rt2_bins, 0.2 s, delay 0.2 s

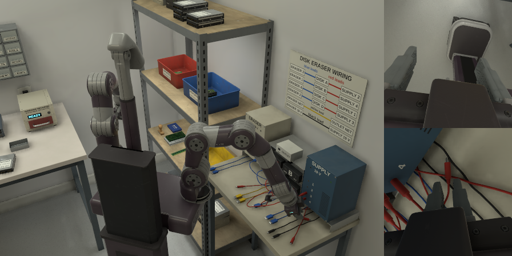R 187 -600 42, 35 -38 -86, -94 -16 -31, 18. L 322 257 241, 0 0 -100, 0 -100 0, 94. Base. Camera -995 -553 1138, 81 29 -51, 31 -95 -4

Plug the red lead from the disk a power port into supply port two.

0 130 127 125 128 128 129 206 128 128 128 128 128 128 0 128 128 128
